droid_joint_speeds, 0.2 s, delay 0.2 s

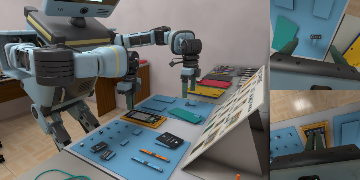R joints 120 14 -95 108 86 -86 94, 419 3 793, 0 -1 -100, 0 100 -1, 6. L joints 132 36 -106 83 -82 80 -135, 598 231 822, 0 0 -100, 0 100 0, 100. Torso joints 311. Base. Camera 855 -558 1098, -56 77 -31, 82 58 -5

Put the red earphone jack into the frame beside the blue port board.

[-0.01, -0.05, 0.00, -0.04, -0.01, 0.00, 0.01, 0.97, 0.00, 0.00, 0.00, 0.00, 0.00, 0.00, 0.00, 0.10, 0.001, 0.000, 0.000, 0.00]
